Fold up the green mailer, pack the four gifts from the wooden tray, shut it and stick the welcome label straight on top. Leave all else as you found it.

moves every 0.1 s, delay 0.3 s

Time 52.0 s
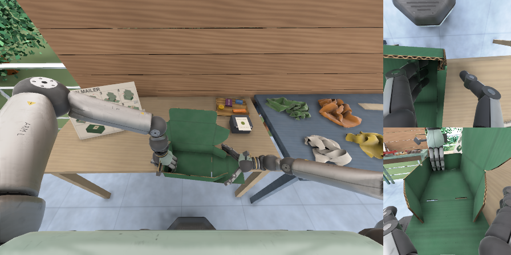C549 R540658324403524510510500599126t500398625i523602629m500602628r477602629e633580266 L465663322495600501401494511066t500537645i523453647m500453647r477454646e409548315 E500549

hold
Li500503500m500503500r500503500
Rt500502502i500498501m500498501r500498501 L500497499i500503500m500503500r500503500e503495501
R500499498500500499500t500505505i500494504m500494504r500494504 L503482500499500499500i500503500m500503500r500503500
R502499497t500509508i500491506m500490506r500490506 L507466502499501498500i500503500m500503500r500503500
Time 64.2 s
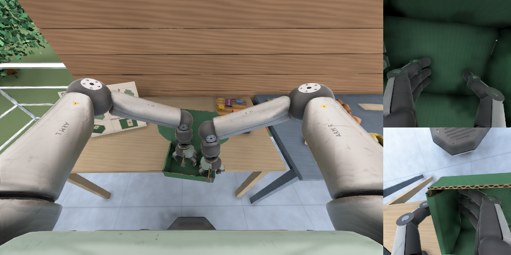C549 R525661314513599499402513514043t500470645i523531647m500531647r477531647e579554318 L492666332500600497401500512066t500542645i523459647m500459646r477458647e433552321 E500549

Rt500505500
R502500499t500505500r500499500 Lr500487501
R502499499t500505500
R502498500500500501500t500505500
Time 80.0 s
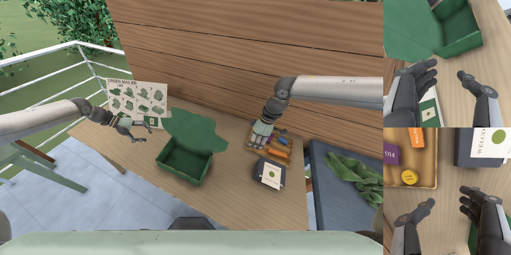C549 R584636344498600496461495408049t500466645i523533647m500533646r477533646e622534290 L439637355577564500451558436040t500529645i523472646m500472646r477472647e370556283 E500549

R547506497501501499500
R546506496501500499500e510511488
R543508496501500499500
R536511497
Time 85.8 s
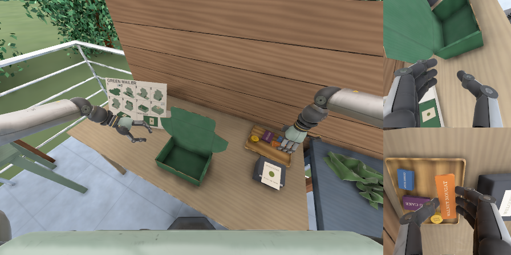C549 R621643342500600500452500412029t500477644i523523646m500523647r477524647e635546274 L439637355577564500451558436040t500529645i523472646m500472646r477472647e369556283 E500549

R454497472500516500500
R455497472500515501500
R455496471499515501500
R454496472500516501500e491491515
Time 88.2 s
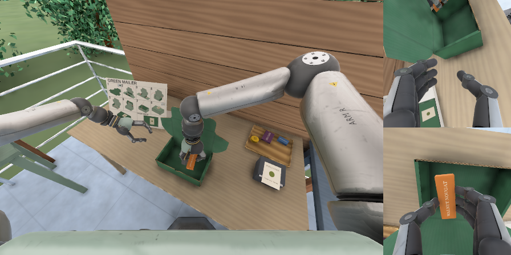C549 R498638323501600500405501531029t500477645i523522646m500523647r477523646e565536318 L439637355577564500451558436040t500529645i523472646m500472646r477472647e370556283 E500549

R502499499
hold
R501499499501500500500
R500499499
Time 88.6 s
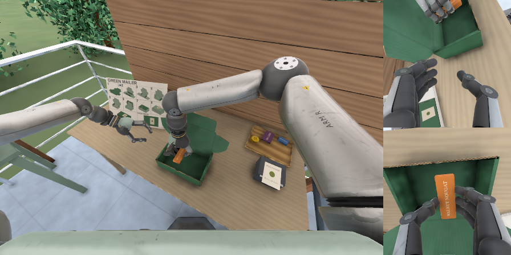C549 R487639329500600499410501544029t500477645i523522646m500523647r477523646e555538318 L440637355577564500451558435040t500529645i523472646m500472646r477472647e371556283 E500549

R499507499
R497522498
R497532498
R498535498e489521501
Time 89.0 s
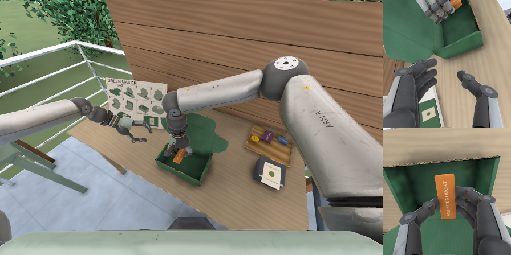C549 R487639329500600500410500544029t500477645i523522646m500523647r477523646e554538319 L439637355577564500451558436040t500529645i523472646m500472646r477472647e370556283 E500549

R499533499
R501529499
R501524498
R501518498
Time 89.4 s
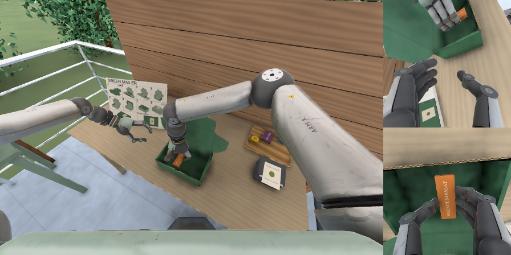C549 R485651329500600500410500544029t500477645i523522646m500523647r477523646e550546319 L440637355577564500451558436040t500529645i523472646m500472646r477472647e370556283 E500549

R501511499
R501504500
hold
hold
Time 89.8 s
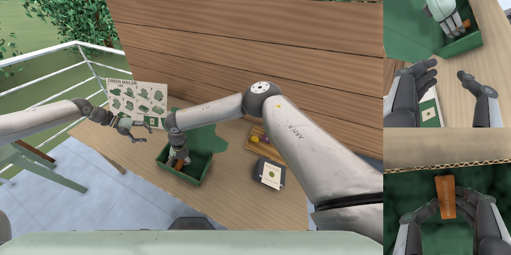C549 R485663329500600500410500544029t500477645i523522646m500523647r477523646e549554319 L440638355577564500451558436040t500529645i523472646m500472646r477472647e370557284 E500549

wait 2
R502499499
hold
R502499499
hold
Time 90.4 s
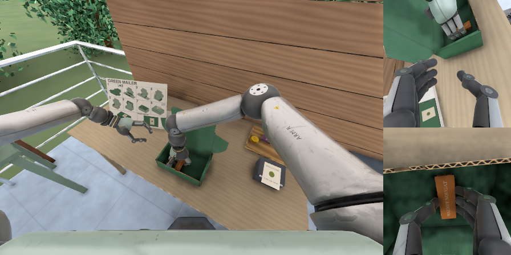C549 R485664329500600500410500544029t500477645i523522646m500523647r477523646e548555319 L440638355577564500451558436040t500529645i523472646m500472646r477472647e370557284 E500549

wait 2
R501500499t500509497i500495499m500495499r500494498
Rt500499500i500499500m500499500r500499500
R501500498500499500500i500501500m500501500r500501500
hold
R501500499500500500500t500500499i500501500m500501500r500501500
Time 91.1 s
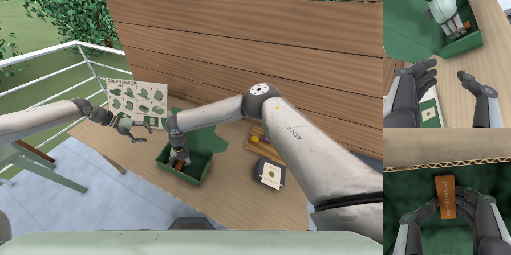C549 R485664329500600500410500544029t500476645i523523646m500523647r477523646e549555319 L440638355577564500451558436040t500529645i523472646m500472646r477472647e370557284 E500549

Ri500501500m500502500r500502500
R501499499t500495500i500505500m500505500r500505500
R501496499t500491500i500508500m500508500r500508500
R501488499t500488501i500511500m500510500r500510500
R501478499t500488500i500512500m500511500r500511500
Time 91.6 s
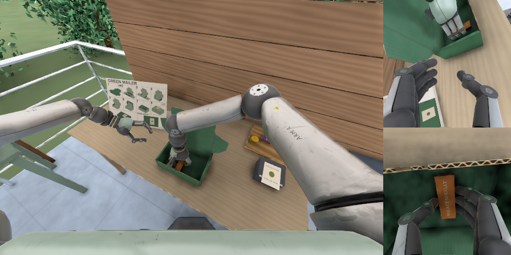C549 R485665329500600500410500544033t500474645i523524647m500525647r477525647e549555319 L440638355577564500451558436040t500529645i523472646m500472646r477472647e370557284 E500549

R502466498t500491500e504477500
R505456497e507470499
R512456493500498500500m500503500
R521463489500494500500
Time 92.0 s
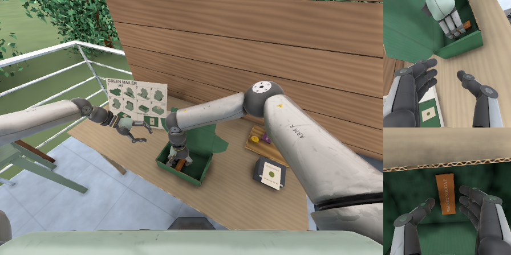C549 R485660329500600500410500544053t500464645i523535647m500535647r477535647e550552319 L440638355577564500451558436040t500529645i523472646m500472646r477472647e370557284 E500549

R533476483500490500500
R542488478499487500500
R547494475499486500500e541490495
R549496474500485499500e542490493
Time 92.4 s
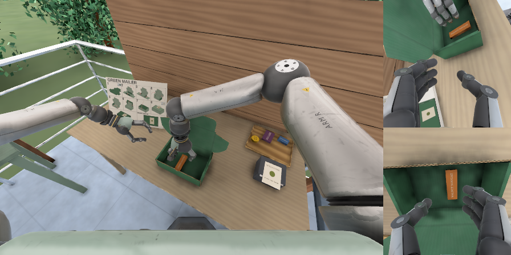C549 R490641326500600501408500540063t500459645i523539647m500540647r477539647e558539319 L440636355577564500451558436040t500529645i523472646m500472646r477472647e370556283 E500549

R549497473500484499500e542492490
R550497473499484500500e545496486
R550497475499484500500e547495483
R551498479499485499500
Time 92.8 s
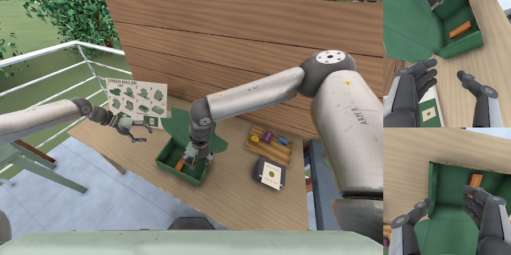C549 R509639316500600501402500520064t500459645i523539647m500540647r477539647e576535316 L439637355577564500451559436040t500529645i523472646m500472646r477472647e370556284 E500549

R552498484500485499500
R553499490500484500500
R553500497499484500500
R550500504499484499500e545502464
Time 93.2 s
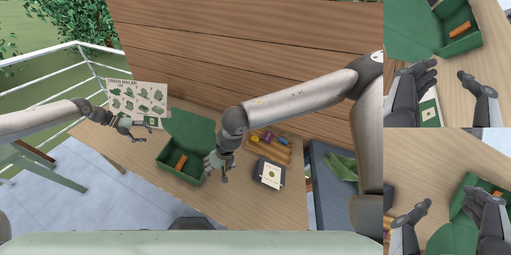C549 R531637306500600500400500496064t500459645i523539647m500540647r477539647e597532309 L439637355577564500451558436040t500529645i523472646m500472646r477472647e370556284 E500549

R544501517500484499500e532501470
R537502530500485499500e521503479
R532503539500485499500e511503489
R530503544500484500500e503501496
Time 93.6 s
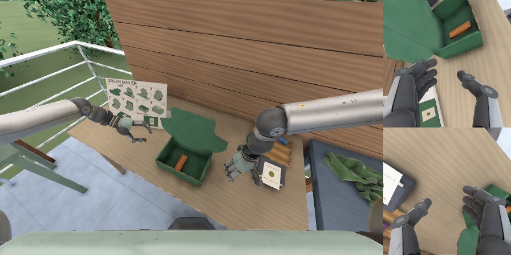C549 R553637305500600500404500472064t500459645i523539647m500540647r477539647e619534293 L439637355577564500451558436040t500529645i523472646m500472646r477472647e370556284 E500549

R529503546500484500500
R529503545501484499500
R529503545501484499500
R529503545501484500500e492507511
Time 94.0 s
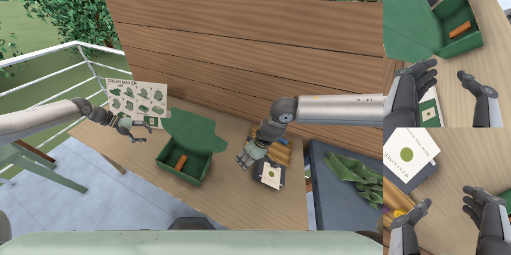C549 R568639321500600499413499451064t500459645i523539647m500540647r477539647e625535286 L439637355577564500451558436040t500529645i523472646m500472646r477472647e370557284 E500549

R529503545500484500500e489507514
R529503546501484500500
R528502545501484499500e482508520
R527503543501485499500e479511522
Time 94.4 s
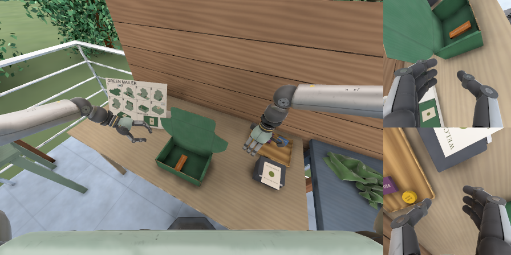C549 R581640341500600500427500431064t500459645i523539647m500540647r477539647e623536289 L439637355577564500451558436040t500529645i523472646m500472646r477472647e370556284 E500549

R524509536501487500500e479514521
R519513528501490500500e481516518
R510508514501495499500e488511511
R503502504501498499500
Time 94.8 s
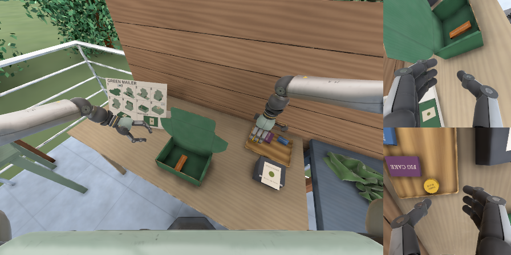C549 R593642361500600499446499416064t500459645i523539647m500540647r477539647e616539297 L439637355577564500451558436040t500529645i523472646m500472646r477472647e370556283 E500549

R500499499
hold
hold
hold
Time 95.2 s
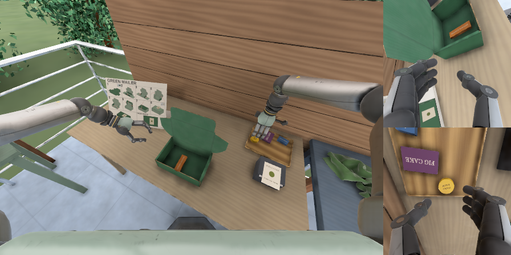C549 R598646369500600500454500411064t500459645i523539647m500540647r477539647e611543301 L439637355577564500451558435040t500529645i523472646m500472646r477472647e369556283 E500549

hold
R499500498
hold
hold
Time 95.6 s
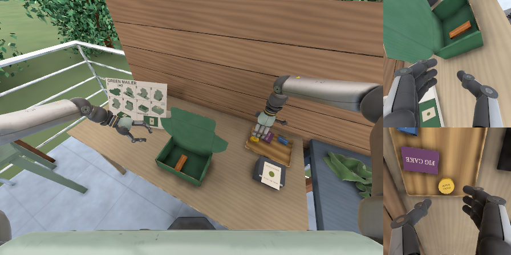C549 R598646369500600500454500411064t500459645i523539647m500540647r477539647e611543301 L439637355577564500451558436040t500529645i523472646m500472646r477472647e370556283 E500549

R500499499
hold
R502508499
R504525500
R505534500
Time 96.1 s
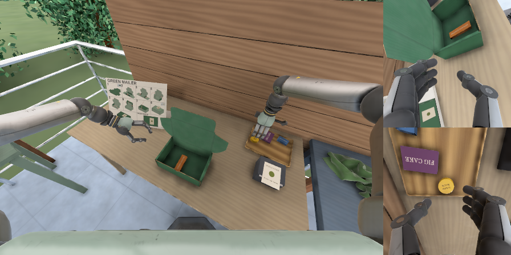C549 R598646369500600500454500411064t500459645i523539647m500540647r477539647e612543301 L439637355577564500451558436040t500529645i523472646m500472646r477472647e370556283 E500549

R504533499e494527505
R502527499
R501520498
R500512499
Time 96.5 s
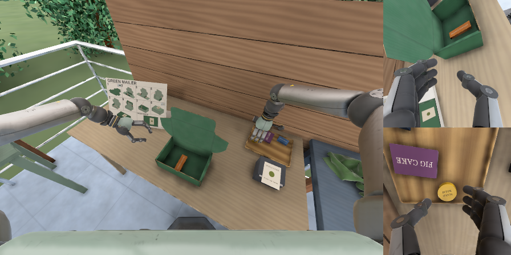C549 R600657369500600500454500411064t500459645i523539647m500540647r477539647e610549303 L439637355577564500451558435040t500529645i523472646m500472646r477472647e370556283 E500549

R500504499
hold
hold
Ri500501500
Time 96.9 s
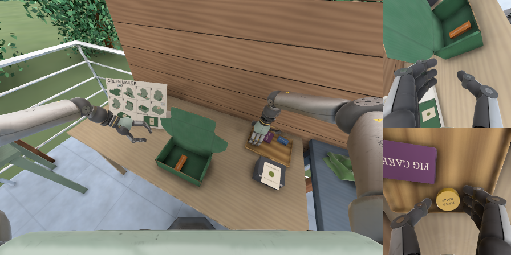C549 R600664370500600500454500411064t500459645i523540647m500540647r477540646e609556304 L439637355577564500451559436040t500529645i523472646m500472646r477472647e370556284 E500549

Rt500504500i500497500m500496500r500497500
R500503499t500505500i500495500m500495500r500495500
R500502499t500505500
Rt500505500i500495500m500495500r500495500
Rt500505500i500495500m500495500r500495500
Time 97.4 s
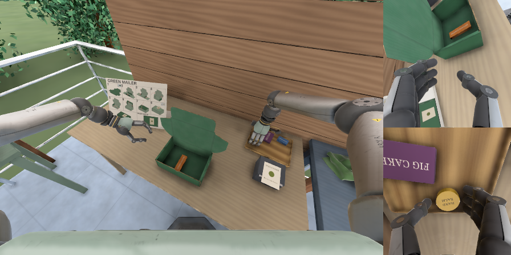C549 R600664370499600500454499411063t500459645i523539647m500540646r477539646e608556304 L439637355577564500451558436040t500529645i523472646m500472646r477472647e370557284 E500549

Rt500505500i500495500m500495500
Rt500505500i500495500m500495500r500495500
Rt500505500i500495500m500495500r500495500
Rt500505500i500495500m500495500
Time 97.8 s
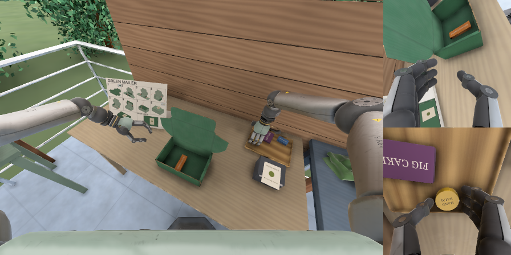C549 R600664370499600500454499411055t500464645i523535647m500537646r477536646e609556304 L439637355577564500451558436040t500529645i523472646m500472646r477472647e370557284 E500549

Rt500505500i500495500m500495500r500495500
Rt500505500i500495500m500495500
Rt500501500i500495500m500499500r500495500
Ri500495500r500495500
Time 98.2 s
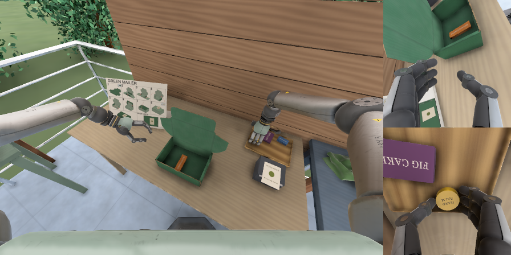C549 R600664370500600500454500411047t500468645i523531647m500533646r477533646e609556304 L439637355577564500451558436040t500529645i523472646m500472646r477472647e370556284 E500549

Rt500499500i500495500r500495500
Ri500495500m500499500r500495500
Ri500495500r500495500
Ri500499500r500496500
